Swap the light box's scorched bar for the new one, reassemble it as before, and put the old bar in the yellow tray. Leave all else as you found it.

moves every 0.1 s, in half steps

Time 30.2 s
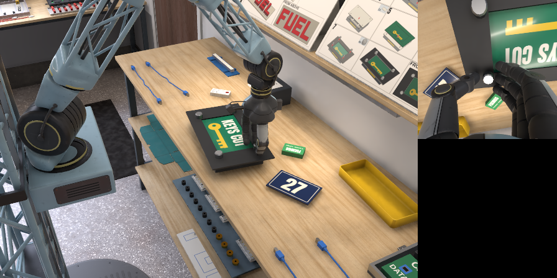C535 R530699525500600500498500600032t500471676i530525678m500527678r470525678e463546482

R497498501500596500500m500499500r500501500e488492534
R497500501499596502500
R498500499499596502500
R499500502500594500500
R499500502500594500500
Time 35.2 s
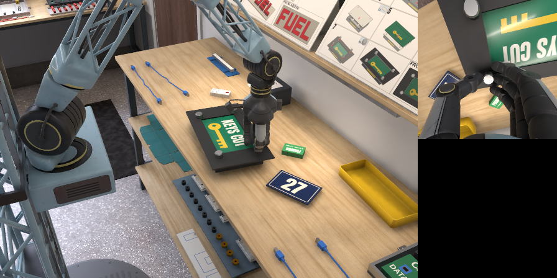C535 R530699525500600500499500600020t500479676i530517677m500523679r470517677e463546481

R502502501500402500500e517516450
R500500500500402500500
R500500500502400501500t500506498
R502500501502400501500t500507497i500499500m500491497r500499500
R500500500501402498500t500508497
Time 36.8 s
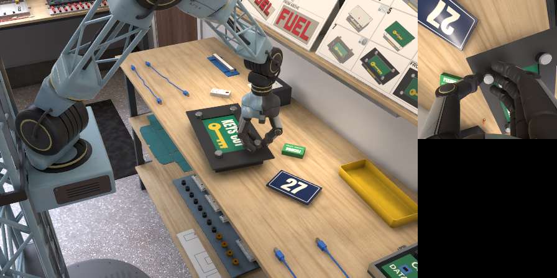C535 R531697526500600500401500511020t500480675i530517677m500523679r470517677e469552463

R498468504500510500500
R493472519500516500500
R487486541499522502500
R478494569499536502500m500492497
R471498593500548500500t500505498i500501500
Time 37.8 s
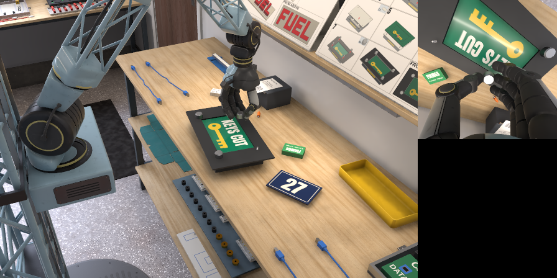C535 R518692563500600499432500573020t500480676i530518677m500523679r470517677e466548493

R466500610502556501500
R466500610502556501500t500506498m500490497
R466500608500554500500t500505498m500491497r500501500
R466500610500554500500t500504499i500501500e493514576
R465500612501556498500t500503499e492516578
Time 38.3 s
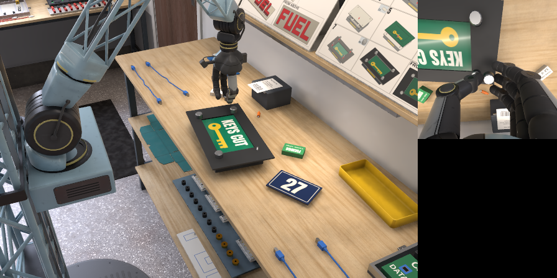C535 R510692590499600499472500596020t500480675i530517677m500523679r470517677e464551515

R464500613501558498500e486518580
R461500614500558500500t500504499m500490497
R461502614502558501500t500505498
R466500614503558499500t500506498i500499500r500499500
R464500613501558498500
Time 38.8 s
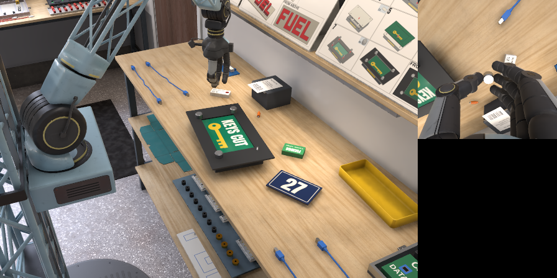C535 R498692624499600500532500595020t500479676i530518677m500523679r470518677e459557537

R464500613500556500500m500490497
R465502612500556500500
R466504608501556498500m500491497
R471520590503550499500t500505498r500501500
R479544563503544499500i500501500
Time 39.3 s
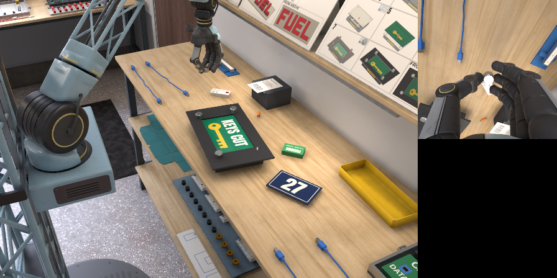C535 R488694653499600499575501566020t500480676i530517677m500523679r470517677e451568560

R492568531501542498500
R497584512500542500500m500490497
R500574500502530501500t500506498i500499500r500499500
R502552496503514499500t500507498m500489497
R500524496
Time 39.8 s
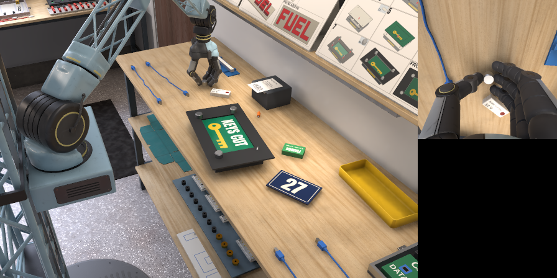C535 R487713658499600499592501540020t500480676i530517677m500523679r470517677e451578569

R500508500
Rm500490497
Rt500506498m500491497
Rt500505498m500492498
Rt500502499m500496499
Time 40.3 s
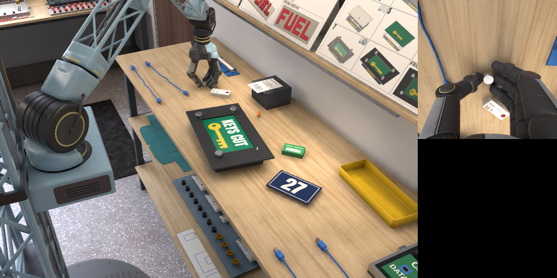C535 R487713658500600500592500540020t500479676i530517677m500522678r470517677e450578569

Rt500499500m500500501
Ri500501500m500501500r500501500
hold
Rt500499500i500502500m500502500r500502500
Rt500498500i500503500m500503500r500503500
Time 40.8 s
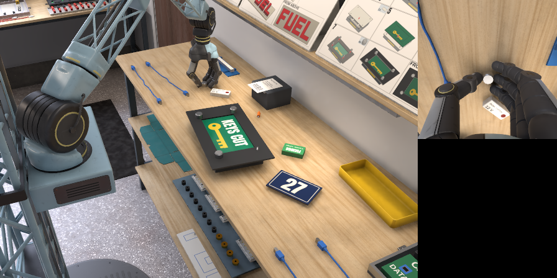C535 R487713658500600500592500540022t500478676i530517677m500523678r470518677e450578569

Rt500494500i500507500m500507500r500507500
Rt500491500i500508501m500508500r500508501
R499502497t500490500i500507501m500508500r500507501
Rt500491500m500506500
hold
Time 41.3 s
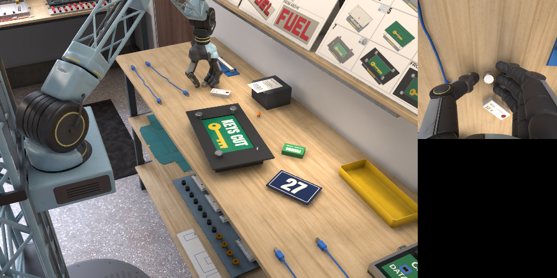C535 R487713658500600500592500540038t500469675i530526678m500531678r470525678e450578569

Rt500495500i500502500m500504500r500504500
R501480498500504500500t500495500i500503500m500504500
R503452499500512500500t500502500i500502500m500498500
R502420496500526500500t500505500i500499500m500497500r500498500
R501404489499542502500t500499500i500501500m500501500r500501500
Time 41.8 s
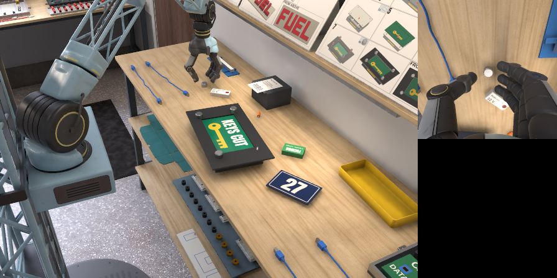C535 R488704657500600500595500530042t500466675i530528678m500532678r470529678e448573567

R501416465499548502500t500501500m500499500r500500501
R505446434500548500500t500501500i500501500e478442452
R508476404500552500500t500507499i500497500m500496500r500497500
R511492383499558502500t500501500i500499500m500499500r500500499
R508498375497560501500r500500499
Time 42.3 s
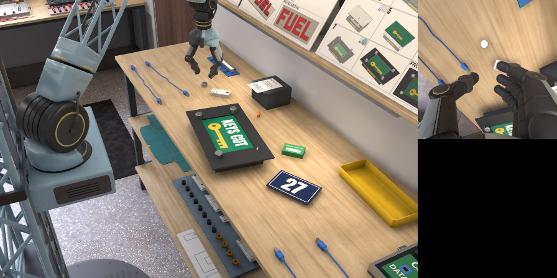C535 R489691641500600501599500487038t500469675i530528678m500530678r470528678e441557554

R510500372497562501500t500499500i500501500m500499500r500501500
R509500374499562502500i500501500
R512500373499562502500i500501500
R512498373497560501500
R511498375497560501500
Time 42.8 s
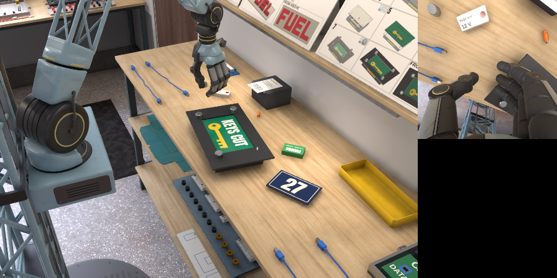C535 R492691603500600501571501430037t500469675i530528678m500529678r470528678e434545538

R509500374497562501500
R509500374497562501500
R511500375497560501500
R511500375497560501500
R511500375498560499500
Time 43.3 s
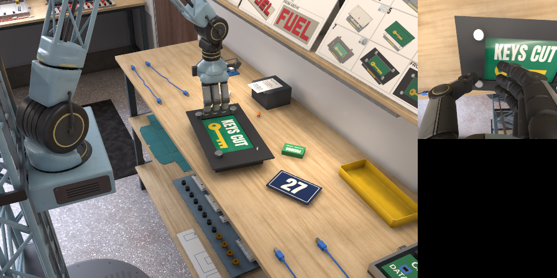C535 R495691569500600501520501402037t500469675i530528678m500529678r470528678e429537525

R509500374498562499500
R509500374497562501500
R511500375497560501500
R512500377497560501500
R511500379497560501500
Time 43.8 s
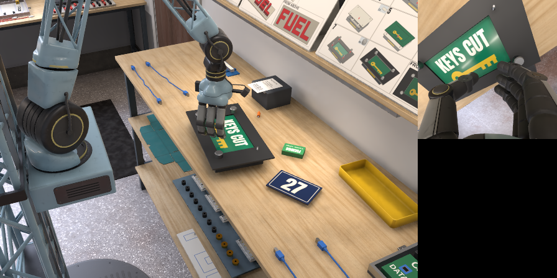C535 R498691534500600501463501407037t500469675i530528678m500529678r470528678e427533514

R509500398497550501500
R505500425498536499500
R505500458498520499500
hold
hold
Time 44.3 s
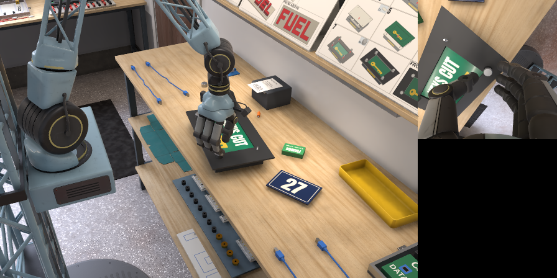C535 R500691517500600501437501422037t500469675i530528678m500529678r470528678e427532510

R499500502
R498500499t500499500i500499500
R498516499m500501500
R499536502t500503500i500498500m500499500r500498500
R501544503t500501500i500499500r500499500
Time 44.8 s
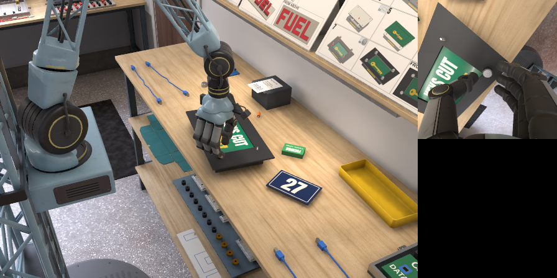C535 R500694517500600500438500422038t500468675i530528678m500529678r470528678e430533512

R500540500t500502500i500499500m500499500r500499500
R499524497t500499500i500501500m500501500
R498510499t500500501i500499500m500501500
Rt500505499i500498500m500498500r500498500
Rt500510497i500495499m500496499r500495499
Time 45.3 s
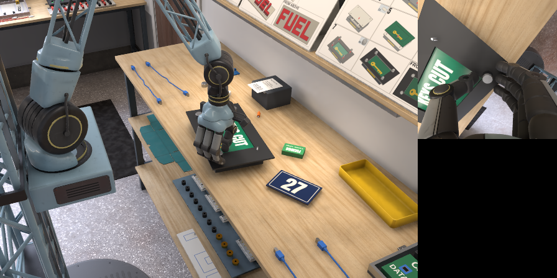C535 R500700517500600500438500422036t500469676i530526677m500528677r470526677e434535515

Rt500512496i500495499m500495499r500494499
R502502501t500515495i500493498m500494498r500493498
R503498499m500495499
hold
Ri500499500r500499500
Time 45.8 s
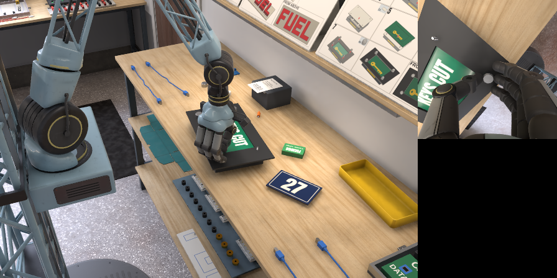C535 R500700518500600500438500421022t500479673i530519675m500524676r470519676e434536515

R501498498t500509498i500497500m500493499r500497500
Ri500497500
Rt500509498i500496500r500497500
Rt500510497i500497500m500492498r500497500
Ri500497500m500491498r500497500
R499498497500472500500t500511497r500497500
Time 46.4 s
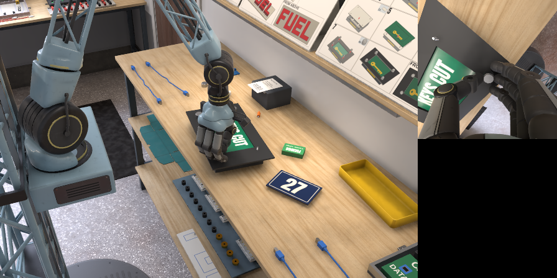C535 R500700518500600500438500422021t500480674i530514675m500524677r470515676e434535515

R499498497500432500500i500498500m500490498
R499498497500408500500i500498500m500489498r500498500
R499500497500402500500t500512496i500498500m500489497r500498500
R499500497500402500500i500498500m500488497
R499500497500404500500r500498500
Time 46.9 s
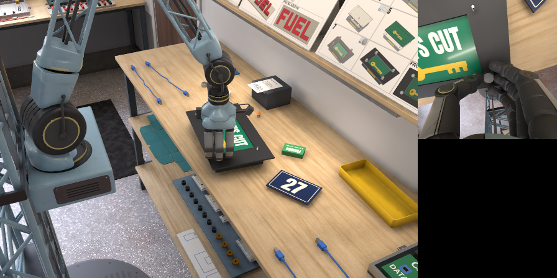C535 R499700518499600500511500401020t500481674i530512675m500524678r470512676e436534508

R499500497501404498500
R501500498501402498500t500511496e509496467
R501500498500402500500t500510497r500501500
R501500498500402500500t500508498i500501501m500488497
R501500498500402500500m500490498
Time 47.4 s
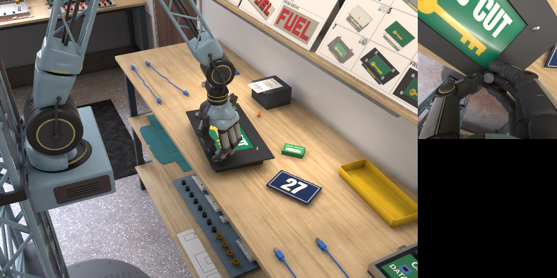C535 R499700517500600500585500448020t500481675i530511676m500524679r470512676e437534501

R501500498500402500500t500506498i500502501r500502501
R503500499500404500500t500505498m500491497r500502501
R503500499500404500500t500504499i500502501r500503501
R502500501502402501500t500503499i500503501m500492498
R500500500502402501500
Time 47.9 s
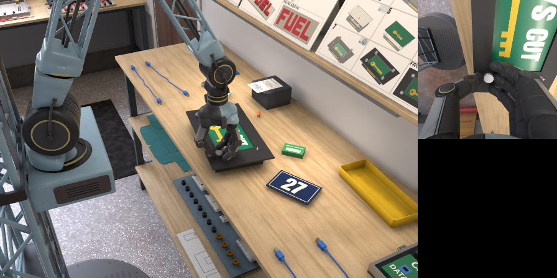C535 R499700517500600500593500536021t500480675i530514677m500524679r470514677e439534494

R500502500500404500500
R500502500500404500500
R500500500500404500500
R500500500500404500500t500505498i500499499m500492497
R500500500500404500500t500506498m500491497r500499500
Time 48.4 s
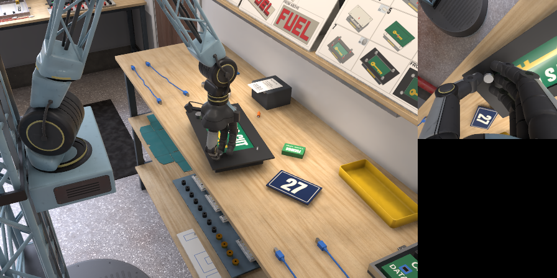C535 R499700517500600499529501596021t500479675i530515677m500524679r470515677e442534487

R500502500500404500500
R500502500502404501500t500508498i500499500e514508462
R500500500502404501500i500499500m500490497r500499500
R500500500500404500500m500491497
R499500502500402500500t500507498
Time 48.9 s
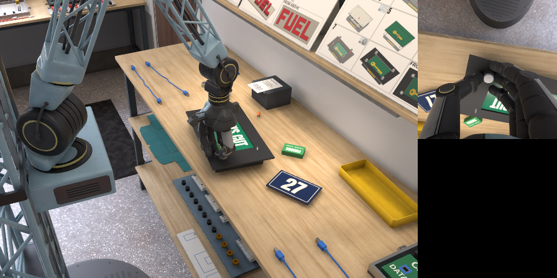C535 R500700517500600500442500582021t500480675i530513676m500524679r470514677e445536479

R499502502500400500500t500506498m500492497
R498502499500400500500t500504498i500501500m500493498r500501500
R497500501500400500500i500502501r500502501
R497500501500408500500t500503499m500495499
R498502499500446500500t500502500i500499500m500499500r500499500
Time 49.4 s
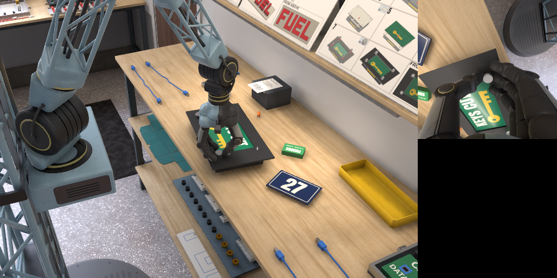C535 R500699517500600500401500511021t500478675i530514677m500523678r470515677e448538469

R498502499499490502500t500501500i500499499m500501500r500499499
R498500499499518502500t500501500i500500499m500501500r500500499
R498502499500536500500t500500499m500502500
R498502499500564500500t500499500i500502500r500502500
R498500499500590500500t500497500i500504501m500503500r500504501
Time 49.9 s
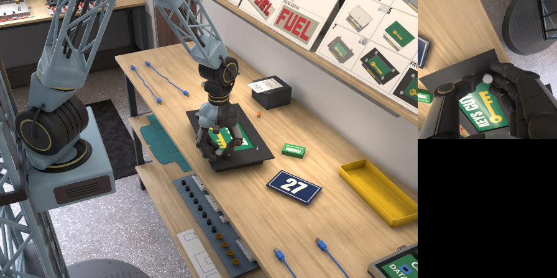C535 R500700517500600500403500523025t500477676i530514676m500525679r470515676e448538471

R498498499500600500500t500494500i500509501m500505500r500509501
R498498499500602500500t500494500i500509501m500504499r500509501
R501500498500600500500t500496500i500508501m500501499r500507501
R498500499500598500500t500499500m500498500r500504501
R498500499500596500500m500497500
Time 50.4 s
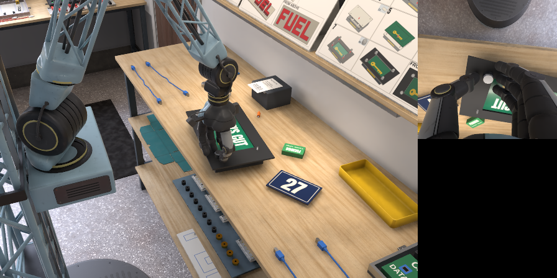C535 R499700517500600500454500589034t500471676i530524677m500529678r470524678e444535481

R497500501500596500500
R499500502500596500500r500501500
R499500502500596500500
R498500499500596500500
R498500499500596500500
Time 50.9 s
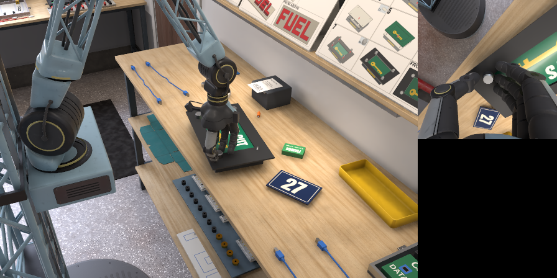C535 R499700517500600500550500586032t500471676i530525678m500526678r470526678e441534489

R499498502500594500500
R499500502500592500500
R499500502500592500500
R501500503500592500500
R501500503500592500500
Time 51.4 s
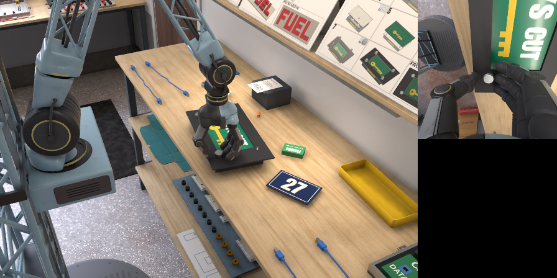C535 R499700517500600500597500524032t500471676i530525678m500526678r470526678e439534496

R500500500500592500500
R500500500500590500500
R501500503500592500500
R501500503500594500500e498502519
R502500501500596500500
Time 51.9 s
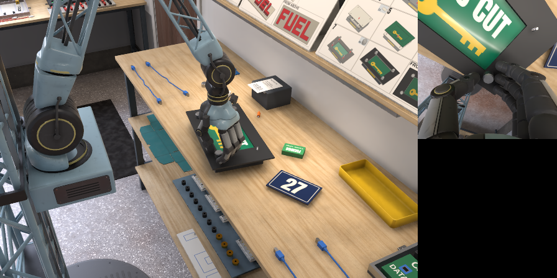C535 R499700518500600500575500433032t500471676i530525678m500526678r470526678e437534502

R503500499500596500500
R502500501500596500500
R502500501500596500500
R501500498500596500500
R500500500500596500500t500504500i500497500m500496500r500496500
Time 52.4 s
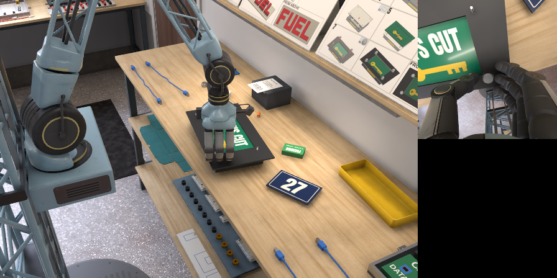C535 R499700517500600500501500400032t500471676i530525678m500526678r470526678e435534509

R500500500500596500500t500505500i500496500m500495500r500495500
R501500498500586500500t500505500m500495500r500495500
R501502498500550500500t500505500i500496500m500499500r500495500
R502500501500516500500t500501499i500501500m500498499r500499499
Rt500507497i500498499m500495498r500497498
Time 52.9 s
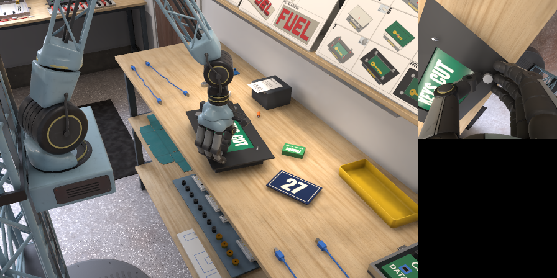C535 R500700517500600500438500422024t500476676i530521678m500524678r470520678e434535514

R500500500t500512495i500495498m500491497r500495498
R500500500500490500500t500514495i500494498m500490497r500494498
R500500500500456500500t500511496r500496499
R498500499500420500500r500497500
R498500499500406500500t500510497m500489497
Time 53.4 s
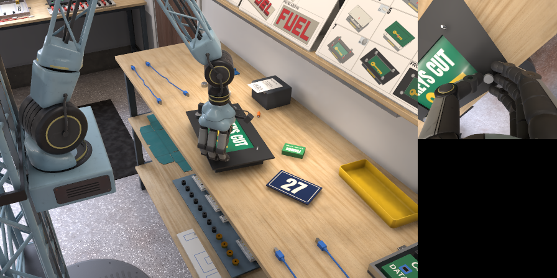C535 R500700518500600500465500406021t500479674i530516676m500524678r470514676e435535512

R498500499500404500500i500499500
R498498499500402500500t500509497
R496500498500402500500t500510497i500499500
R496500498500404500500
R498498499500404500500
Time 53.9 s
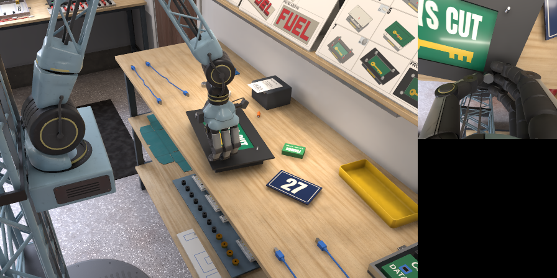C535 R499700518500600499545500411021t500480675i530515676m500524678r470513676e436534505

R499500497502404501500
R499500497502404501500m500488497r500499500
R499500497500404500500
R499500497500404500500
R501500498500404500500
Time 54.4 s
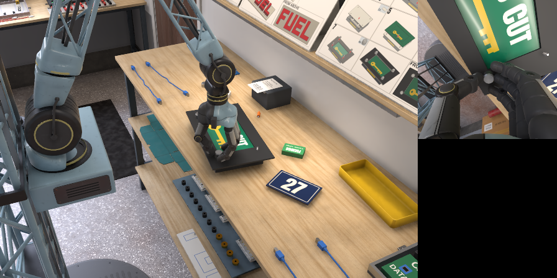C535 R499700517500600499599500490021t500480675i530515676m500524679r470513676e438534498

R501500498502404501500t500508497i500500501
R501500498502404501500r500501500
R501500498500404500500t500507498e509502467
R500500500500404500500t500506498m500489497
R501500498500404500500i500501500m500490497r500501500
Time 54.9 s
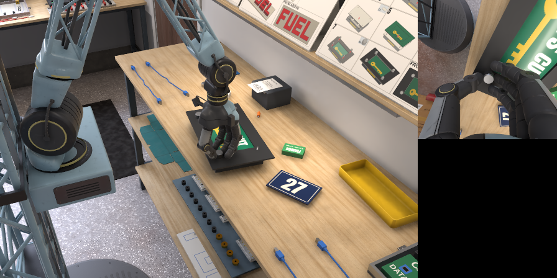C535 R499700517500600500569500572021t500480675i530515677m500524679r470513676e440534490

R501500498500404500500t500505498
R500500500500406500500r500502500
R502500501500406500500
R502500501500404500500t500506498r500500501
R502500501500404500500t500508497i500499500m500490497r500499500
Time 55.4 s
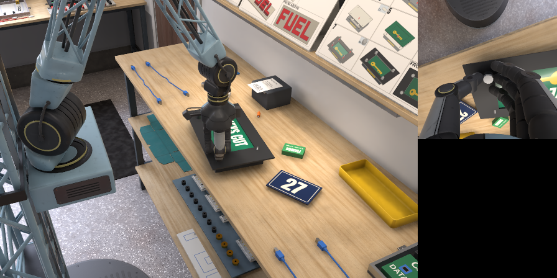C535 R499700517500600500485501599021t500479675i530516677m500523679r470515676e443535483

R502500501500404500500t500510497m500489497r500498500
R500500500500404500500t500509497m500490497
R500500500500404500500
R500500500501402503500t500508497
R499500502501400503500t500507498i500501500r500501500
